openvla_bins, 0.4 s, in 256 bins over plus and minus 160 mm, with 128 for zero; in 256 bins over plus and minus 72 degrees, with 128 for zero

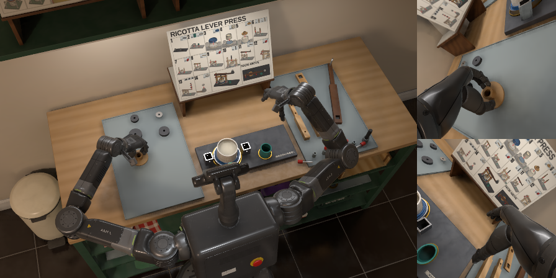R 258 -122 1856, -1 52 86, -57 -71 42, 96, tips 15 -12 123, 21 106 124, 4 106 125, -13 107 122, -28 104 102. L -286 67 1907, -1 51 86, -65 65 -40, 35, tips 15 -21 124, 24 -71 126, 6 -71 126, -10 -40 66, -21 -40 59. Base. Camera 1708, 1 -51 -86

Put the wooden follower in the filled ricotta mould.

128 128 128 128 128 128 255 128 128 128 128 128 128 128 128 128 128 128 128 128 128 128 128 128 128 128 128 128 31 128 126 128 128 134 128 128 133 128 128 128 128 128 128 128 128 128 128
